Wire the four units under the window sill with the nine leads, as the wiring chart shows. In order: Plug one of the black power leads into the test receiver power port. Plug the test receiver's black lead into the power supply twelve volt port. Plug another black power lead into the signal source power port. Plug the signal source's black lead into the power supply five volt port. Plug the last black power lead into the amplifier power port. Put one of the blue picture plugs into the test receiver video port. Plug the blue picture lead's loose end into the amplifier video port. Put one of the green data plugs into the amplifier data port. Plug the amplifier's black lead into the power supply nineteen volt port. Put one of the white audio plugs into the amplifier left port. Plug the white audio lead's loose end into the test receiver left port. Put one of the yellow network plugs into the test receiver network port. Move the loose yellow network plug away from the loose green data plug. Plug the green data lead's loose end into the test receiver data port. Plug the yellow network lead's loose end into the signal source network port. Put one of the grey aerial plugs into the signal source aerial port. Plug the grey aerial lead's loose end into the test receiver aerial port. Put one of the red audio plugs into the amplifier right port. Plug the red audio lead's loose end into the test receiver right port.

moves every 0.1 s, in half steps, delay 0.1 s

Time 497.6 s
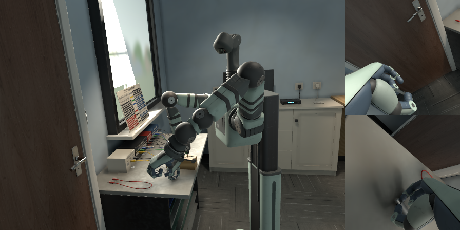C514 R487685584497598520420509441003t514527590i516549592m505537556r492534550e491567591 L482609451500599517600500498013t514479591i514442592m506463562r492466556e565527462

hold
Rm500501498r500501498
hold
hold
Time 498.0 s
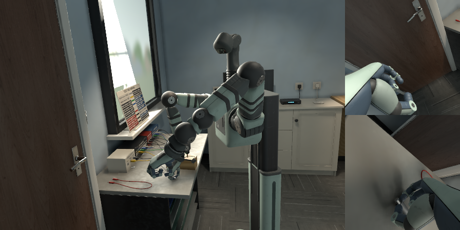C514 R487685584497598520420509441003t514527590i516549592m505537553r492534548e491567591 L482609451500599517600500498013t514479591i514442592m506463562r492466556e565527462

R492498497496516500500
R484498491493536499500t501505498r500501499
R480496488493546499500
R478494489494548500500
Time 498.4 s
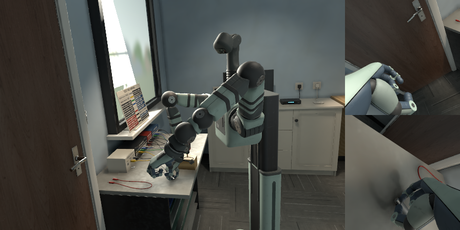C514 R484685582502599516409508460003t515527590i516548592m505538553r492535547e491567590 L482609451501599517600500498013t514479591i514442592m506463562r492466556e565527462

R475496493492550501500
R473498496490554502500
R471498499488556503500
R471498499489556504500
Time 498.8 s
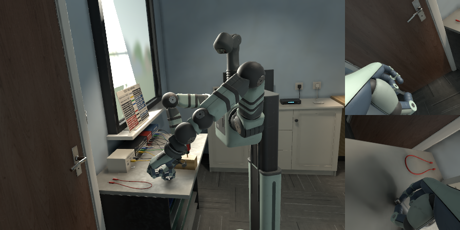C514 R477684581505600507400505499004t515527590i516549592m505538553r492535547e492569588 L482609451500599517600500498013t514479591i514442592m506463562r492466556e565527462

R472500500489556504500
R473500502489552504500
R474500506491546506500
R478500509494542507500
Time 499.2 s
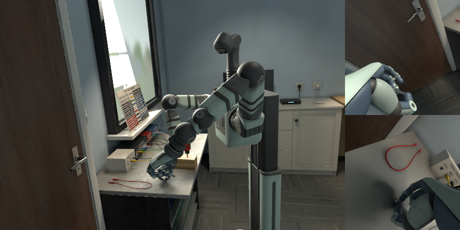C514 R471684581502600498407503538004t515527590i516548592m505538553r492535547e491572588 L482609451500599517600500498013t514479591i514442592m506463562r492466556e565527462

R478500511494540507500
R477502512494538507500
R477502512493538509500
R479502513493538509500
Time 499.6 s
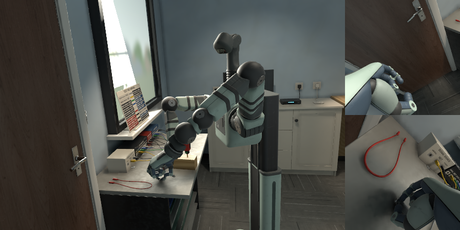C514 R465685583495600493423501564003t515527590i516548592m505538553r492535547e491575588 L482609451500599517600500498013t514479591i514442592m506463562r492466556e565527462

R479502513494536507500
R480500510496532506500
R490500506497520503500
hold
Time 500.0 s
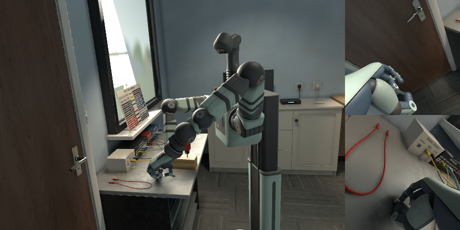C514 R461685584489599492439500579003t515527590i516548592m505538553r492535547e490578589 L482609451500599517600500498013t514479591i514442592m506463562r492466556e565527462

hold
hold
Rt501503499i500497498
Rt500499500i500499500
Ri500501500
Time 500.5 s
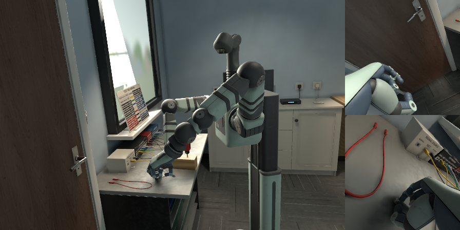C514 R461685584489599491439500580004t515527590i515548592m505538553r492535547e490578589 L482609451500599517600500498013t514479591i514442592m506463562r492466556e566527462

Rt500499500
Rt500499500i500502500
Rt500498500
Rt500494501i500506500
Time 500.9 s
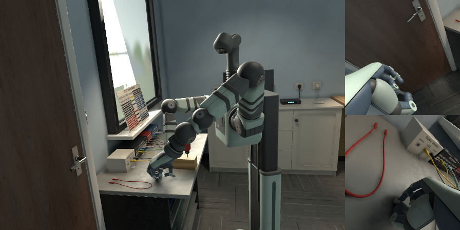C514 R461685584489599491439500580007t515525590i516550592m505538553r492535547e490578589 L482609451500599517600500498013t514479591i514442592m506463562r492466556e565527462

Rt499495500i499507499m500499504r500499504
Rm500500505
Rt500500499m500500505r500499505
Rt500502500m500500505r500499505
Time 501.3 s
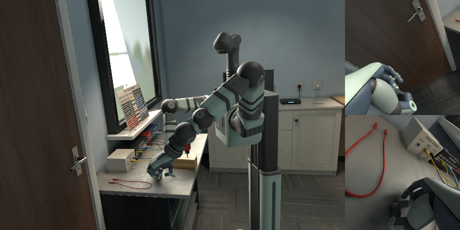C514 R461685584489599491439500580014t514520590i515557591m505537557r492534550e490578589 L482609451500599517600500498013t514479591i514442592m506463562r492466556e565527462

Rm500500504r500499505
Rm500500504r500500503
Rm500500502
R505498507494498507500
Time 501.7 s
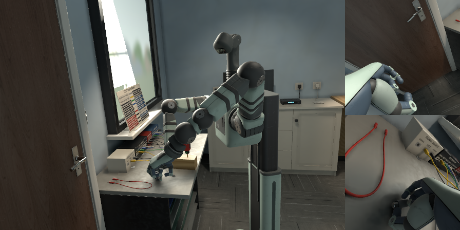C514 R461685584489599491439500580013t514522590i515557591m505537562r492534555e490578589 L482609451500599517600500498013t514479591i514442592m506463562r492466556e566527462

R514496514485496517500
R520494518480494525500
R523496519478492526500
R523496519478494526500
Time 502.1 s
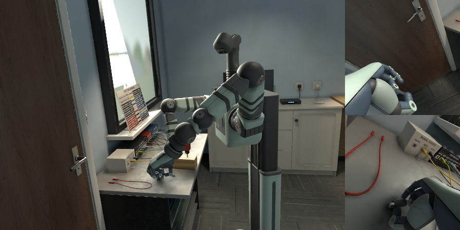C514 R464684586476595480436500577013t514522590i515557591m505537562r492534555e489578591 L482609451501599517600500498013t514479591i514442592m506463562r492466556e566527462

R520496518480494525500
R516498513484494519500
R509498505i500499500
hold
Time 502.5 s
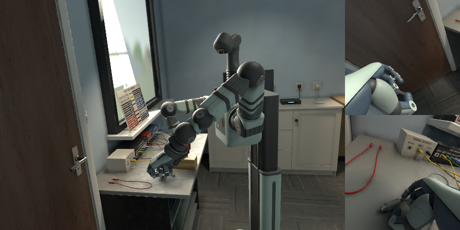C514 R467683589463587467433500574013t514522590i515557591m505537562r492534555e489582592 L482609451500599517600500498013t514479591i514442592m506463562r492466556e565527462

hold
hold
hold
R500492504507486495500t500501500i500499500
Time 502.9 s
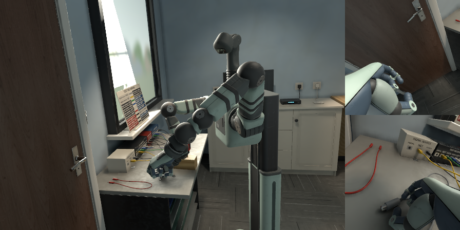C514 R467683589463587467433500574012t514522590i515557591m505537562r492534555e489583592 L482609451501598517600500498013t514479591i514442592m506463562r492466556e565527462

R498486505515470490500
R496488506522456489500t500504499i500497499m500500499r500500499
R494494507529444491500t501500500i499500500m500500501r500500501
R493498505530440490500t500502499i500498499m500500499r499500500
